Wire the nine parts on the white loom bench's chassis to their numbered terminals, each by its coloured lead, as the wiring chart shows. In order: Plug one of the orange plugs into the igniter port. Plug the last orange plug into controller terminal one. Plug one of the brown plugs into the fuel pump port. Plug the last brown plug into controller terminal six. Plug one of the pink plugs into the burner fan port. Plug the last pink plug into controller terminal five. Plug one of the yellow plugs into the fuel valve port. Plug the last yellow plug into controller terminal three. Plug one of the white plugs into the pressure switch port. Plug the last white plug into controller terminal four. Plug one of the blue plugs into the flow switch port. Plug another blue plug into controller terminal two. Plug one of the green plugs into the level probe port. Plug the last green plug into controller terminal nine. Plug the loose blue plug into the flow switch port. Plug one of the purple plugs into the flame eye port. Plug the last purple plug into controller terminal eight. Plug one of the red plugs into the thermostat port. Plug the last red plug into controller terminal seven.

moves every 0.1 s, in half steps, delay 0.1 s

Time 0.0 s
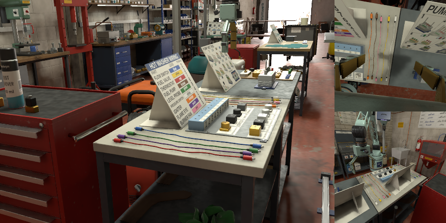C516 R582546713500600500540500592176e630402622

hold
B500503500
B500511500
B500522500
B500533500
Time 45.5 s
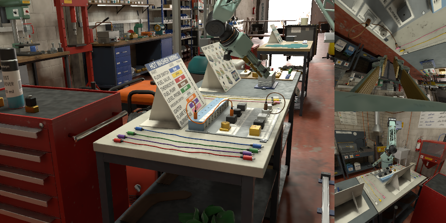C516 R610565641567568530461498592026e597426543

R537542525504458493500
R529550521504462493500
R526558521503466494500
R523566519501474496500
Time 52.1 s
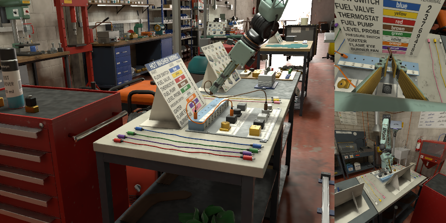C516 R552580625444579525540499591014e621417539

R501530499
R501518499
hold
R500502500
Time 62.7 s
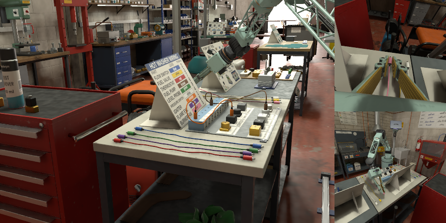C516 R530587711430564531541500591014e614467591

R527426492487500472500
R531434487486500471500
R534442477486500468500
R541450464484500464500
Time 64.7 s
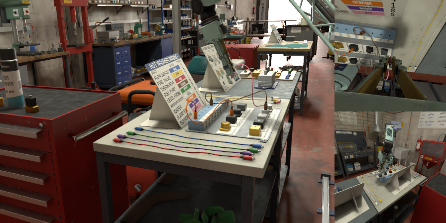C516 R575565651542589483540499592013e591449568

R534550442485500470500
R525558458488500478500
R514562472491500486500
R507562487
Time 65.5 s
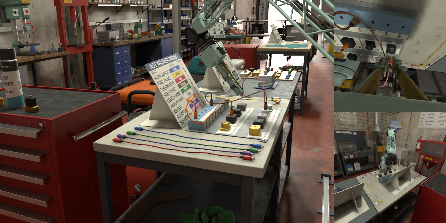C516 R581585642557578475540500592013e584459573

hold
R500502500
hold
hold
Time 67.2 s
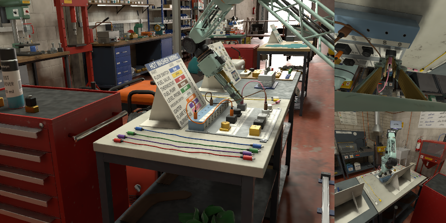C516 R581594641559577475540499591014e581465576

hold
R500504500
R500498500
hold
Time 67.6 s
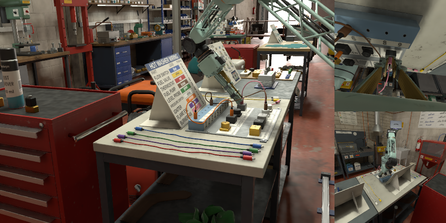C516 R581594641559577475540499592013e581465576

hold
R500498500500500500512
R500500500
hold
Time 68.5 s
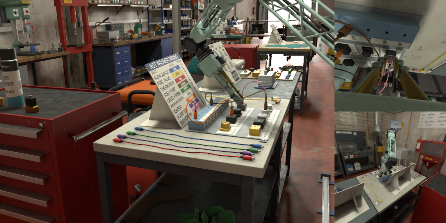C516 R581594641558577475540499592026e581464576

R464450516
R456436522
R460426523499494499500
R471420525498484496500
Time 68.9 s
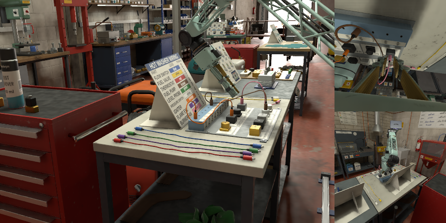C516 R574584644558578476540499592026e579464575

R495422523501474493500
R522434520502466491500
R544452514502462491500
R558466510502460491500
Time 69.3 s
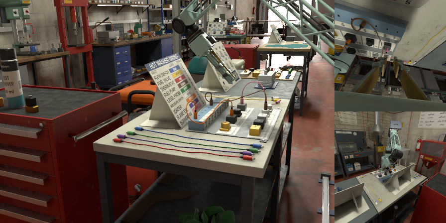C516 R574568650564576488521497598026e579456567

R565476506502460491500
R569484501502460491500
R571492500501460493500
R572494501501460493500
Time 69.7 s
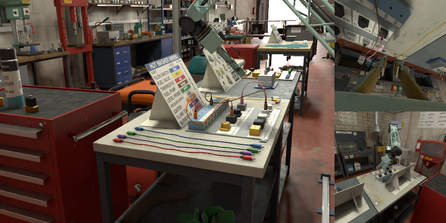C516 R588564651569572508493496600026e585442557

R572498501503460494500
R571502500503458494500
R571506500503458494500
R569510501501460493500
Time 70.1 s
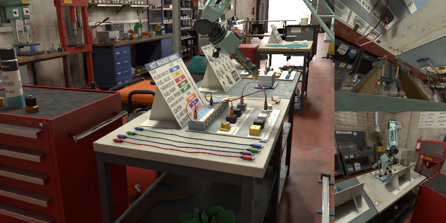C516 R601563651568569526468496595026e592433550

R567518504501462493500
R565524506503460494500
R563530506501460496500
R558538507500460494500
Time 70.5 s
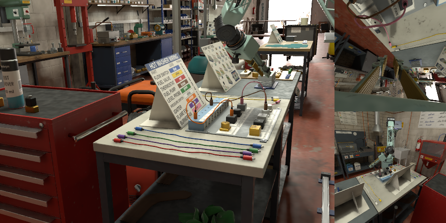C516 R615567653561564546442497581026e602425544

R549550509500464494500
R542562511501470496500
R535566513500480497500
R523566513500490500500
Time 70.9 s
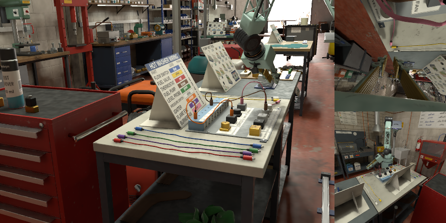C516 R626576655550561561423500564026e609424546

R516558512
R510554512
R509544511
R506532508
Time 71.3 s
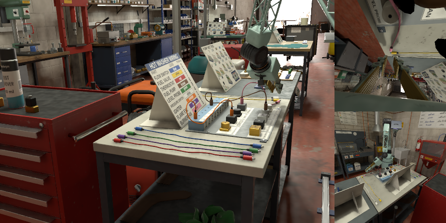C516 R630589657548561563420500561026e609431556

R504518501
R501510501
R501504501
hold
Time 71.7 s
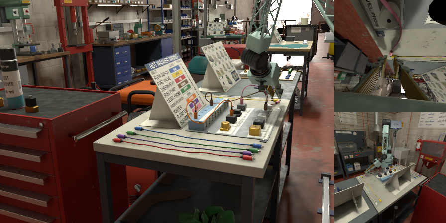C516 R631594659548561563420500561026e608435560

hold
hold
R502510507500502500500
R505520513500506500500
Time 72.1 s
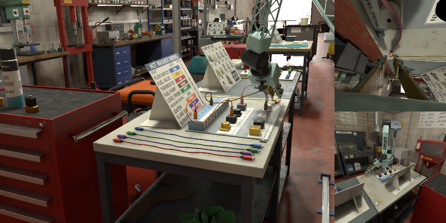C516 R631595659548561563421500561026e608435561

R508530518500510500500
R509532517500510500500
R508530515500506500500
R506524508
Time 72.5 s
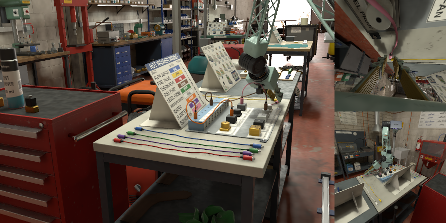C516 R633601663552562559425500566026e607441567

R503514506
R501506501
hold
hold
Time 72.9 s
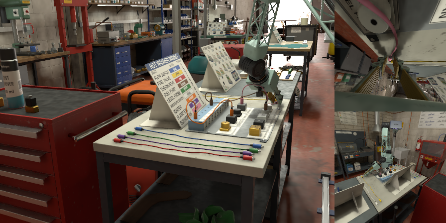C516 R633603663552562559425500566026e606443568

R500502500
R500502500500500500490
R500504500500500500490
R501504501500500500490
R500504503500500500480
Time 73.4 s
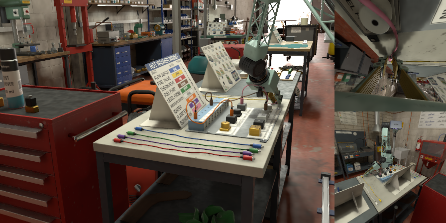C516 R633603663552561560425500566016e606443568

R499502501
hold
hold
hold
R496478499
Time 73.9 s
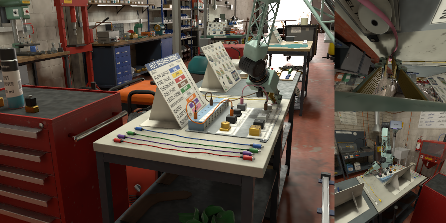C516 R633603663552561560425500566014e606443569

R491452495
R487424491497502503500
R485414492497504506500
R481408491496508510500
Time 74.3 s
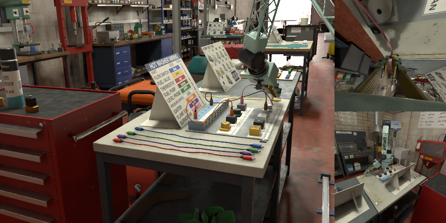C516 R631592662551562559425499566014e608437562

R478410488495512517500
R475414486494516524500
R471416484493520531500
R465420482492520533500
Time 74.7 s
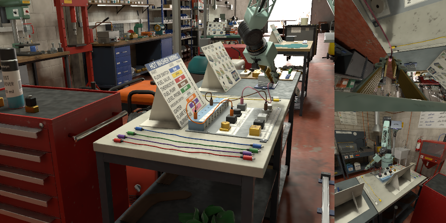C516 R626571659546572551434490574014e615421543

R461424478490520534500
R454430474492520536500
R448436471492520536500
R442442469490520534500
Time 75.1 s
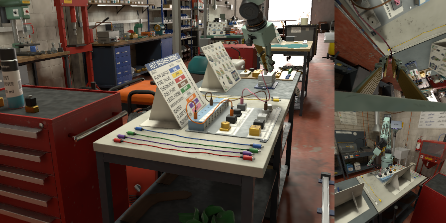C516 R618558654536583543447480582014e620414533

R438450467490520534500
R433458463490520537500
R429466459490520537500
R426474459490520537500
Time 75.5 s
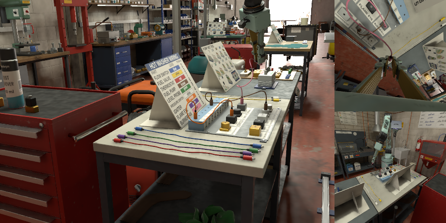C516 R604547647520592534465474590014e623409524

R425482458489520536500
R423490457489520536500
R422496455490518537500
R422500455490518537500
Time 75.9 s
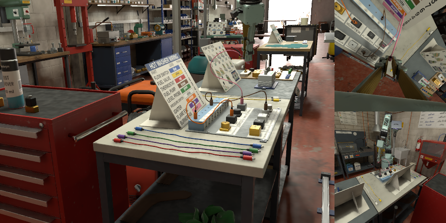C516 R586543637500596527488473596014e625406517

R423506457489520539500
R423510457489520539500
R424514455492518539500
R424520455492518539500
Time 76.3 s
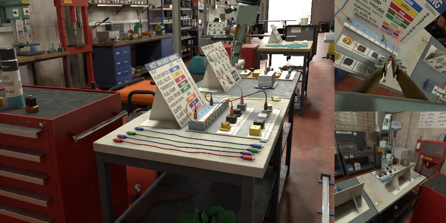C516 R572545629482596524506477597014e625405515

R429528456490520537500
R435538462490518537500
R442542466490516534500
R454546474493514531500
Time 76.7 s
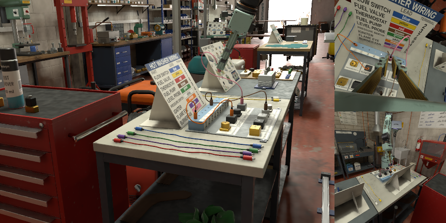C516 R557551620463590523525486596014e625404513

R464548480494512527500
R472552483494512524500
R478558485494512522500
R484564491495510517500
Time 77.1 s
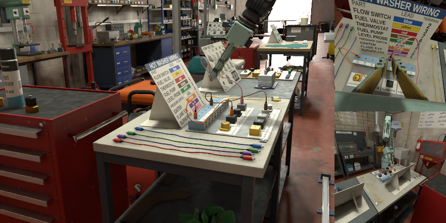C516 R549563616449583524537496593014e623407520

R491564495496506513500
R498562496498504509500
R501560499
R501558499
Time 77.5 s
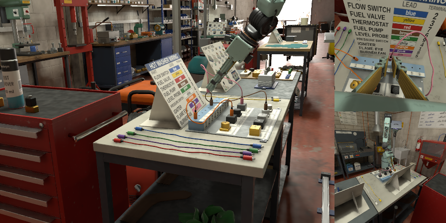C516 R548574615444579524540500592014e621411528

R500550500
R501540499
R501524499500502500500
R500512500
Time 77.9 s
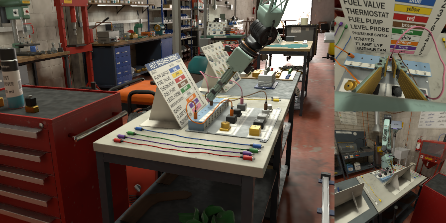C516 R548584615444579525540500592014e618416537

R499504499
hold
R500500500
hold
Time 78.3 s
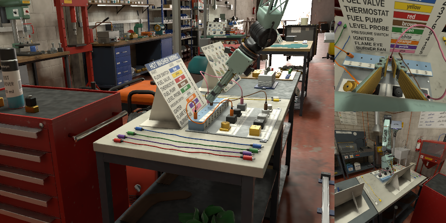C516 R548584615444579525541500591014e617416537

hold
hold
R500506500503500500500
R501512499506500500500
R503514500
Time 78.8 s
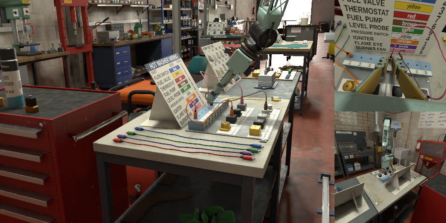C516 R548586615444579526540498591014e617417538

R503512500
R500514500
R500514500
R500514500
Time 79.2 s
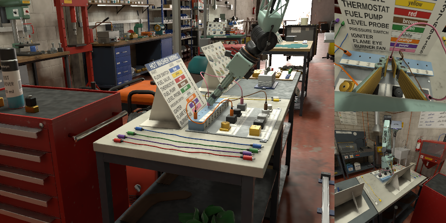C516 R548588615444579527541498591014e616418540

R500516500
R500520500
R500520500500500497500
R500520500
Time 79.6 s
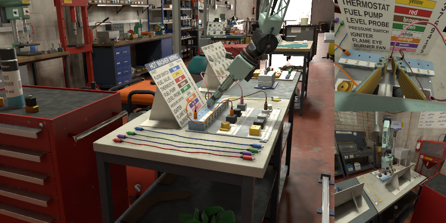C516 R548590615443578527541498591014e616420542

hold
hold
R500504500
R500498500
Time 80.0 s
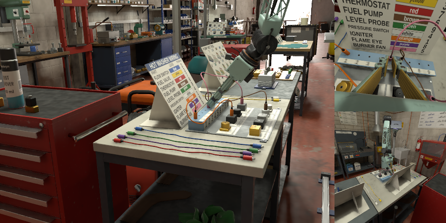C516 R548590615444578527541498591014e615420542

hold
hold
R500498500500500500512
R500498500
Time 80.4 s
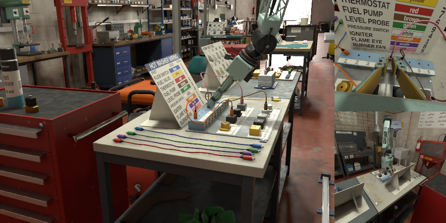C516 R548590615444578528541497591014e615419541

hold
hold
R500502500
hold
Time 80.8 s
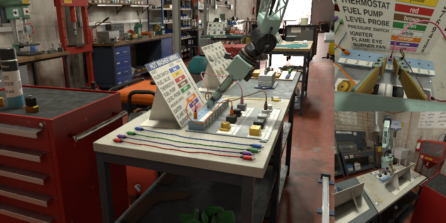C516 R548590615445579526540498591026e615419541

R504498498
R514480494
R528458487
R540440480
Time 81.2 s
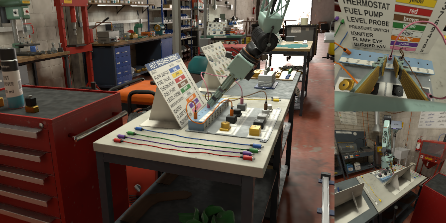C516 R551586614445579527540497591026e618416537

R549432477
R554426474
R555424472
R555422472
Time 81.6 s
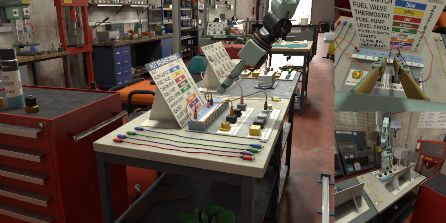C516 R560573609445579527541497591026e626409526

R558418472
R561414475499500501500
R563414484
R559422516500498503500
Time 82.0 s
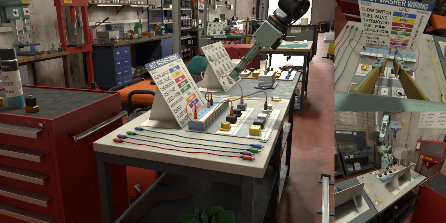C516 R573555604444578528541497591026e636401507

R553434551499498504500
R538458586499498504500
R524478604500500506500
R512498614502500504500
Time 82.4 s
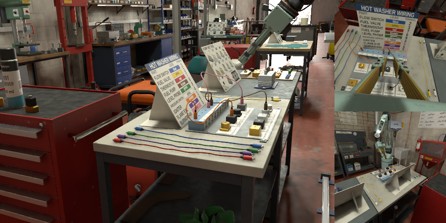C516 R583542616441576527540498592026e642399502

R505504616503500506500
R499512616505502507500
R495516615505502507500
R492520615506502508500
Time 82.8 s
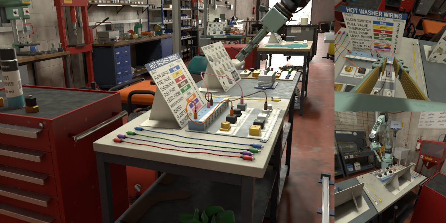C516 R584544642438574526539500592026e643408527

R488522614506504508500
R487526612506504508500
R484528610507504507500
R479534608507504507500
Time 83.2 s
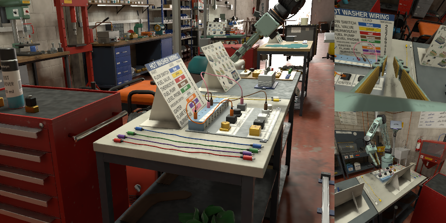C516 R581549665436572527540501592026e642419547

R473534603506502508500
R470538600506502508500
R467540595507504507500
R461542587507504507500
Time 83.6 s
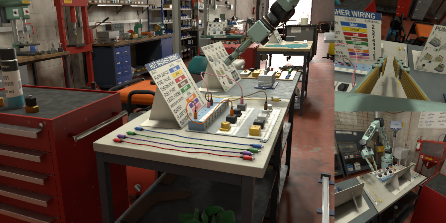C516 R576557686433569528539501592026e640433565

R457546583506504508500
R455548576506504508500
R452548567506504508500
R450546557507504507500
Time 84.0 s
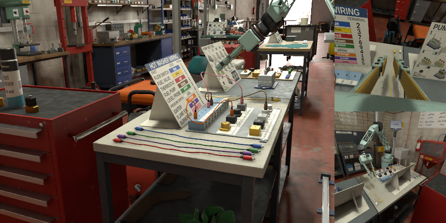C516 R567566702431566529539501592026e635446579

R450548552507504507500
R450546543
R451548539504502504500
R451544533503502506500
